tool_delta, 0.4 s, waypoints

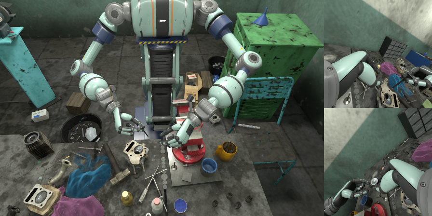R -87 659 457, 94 27 -18, -23 14 -96, 0, tips 15 36 124, 17 51 126, 6 43 68, -10 38 60. L 2 681 425, -85 53 5, 9 5 99, 8, tips 15 -30 125, 15 -63 125, 7 -44 74, -10 -40 66. Camera 915, 0 76 66, 100 0 0

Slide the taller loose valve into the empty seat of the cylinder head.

R463497493495462467500t501506498i501496499m500500501r500500500 L482488532491460530501t500500500i499499501m500500499r500500500
